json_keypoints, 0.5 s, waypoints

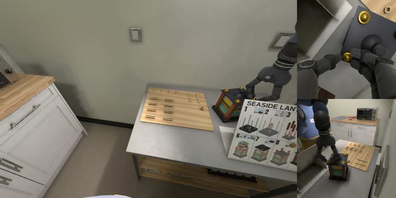R 764 -384 189, 0 0 -100, 72 70 0, 19, tips 0 -23 176, 15 18 177, -15 20 177. Base. Camera 135 20 612, 70 24 -68, 32 -95 -1
{"arm": {"points": [764.2, -383.9, 309.3, 750.2, -397.8, 189.4, 778.4, -370.5, 189.3], "thumb": [0.0, -22.5, 175.8], "index": [15.2, 18.4, 177.2], "middle": [-15.2, 20.1, 177.2]}, "base": [0.0, 0.0, 0.000]}

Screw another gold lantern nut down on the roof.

{"arm": {"points": [765.8, -383.5, 310.1, 768.9, -405.4, 190.1, 763.4, -361.8, 190.0], "thumb": [0.0, -23.4, 176.8], "index": [15.2, 22.8, 178.4], "middle": [-15.2, 22.7, 178.2]}}
